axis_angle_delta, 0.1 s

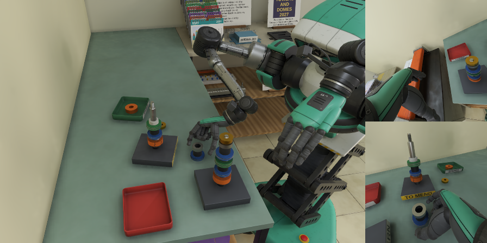R 518 -164 33, 59 20 -78, 32 -95 0, 48, tips 15 4 124, 15 90 126, 6 43 74, -10 40 66, -21 40 59. L 530 172 281, 0 0 -100, -100 0 0, 96, tips 15 12 123, 21 -106 124, 4 -106 125, -13 -107 122, -28 -104 102. Base. Camera 1006 396 691, -48 -65 -59, -80 60 -1

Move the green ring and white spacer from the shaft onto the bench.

right position: -1.2 -1.1 3.1; rotation: 0.00 0.02 -1.00 1.0; gripper: 4.9; thumb: 0.0 -0.1 0.0; index: 0.0 0.0 0.0; middle: 0.0 0.0 -0.1; ring: 0.0 0.0 0.0; little: 0.0 0.0 0.0
left position: 0.0 0.0 0.0
base: 0.0 0.0 0.0
